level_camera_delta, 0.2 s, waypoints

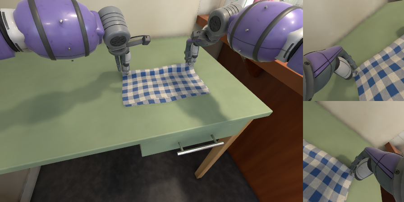R 166 307 536, -1 100 4, -23 -4 97, 0, tips 16 42 122, 21 56 125, 4 57 124, -12 53 121. L -101 307 473, -1 100 3, 20 3 -98, 6, tips 15 -37 124, 21 -58 125, 4 -58 125, -13 -58 121. Base. Head 6 46. Camera 1146, 0 72 70, 100 0 0

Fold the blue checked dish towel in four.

R499501503500500500512t499490502i500506501m500505501r500508500 L499500503501500499510t500507500i500495500m500495500r500495500 B500500500 E499500
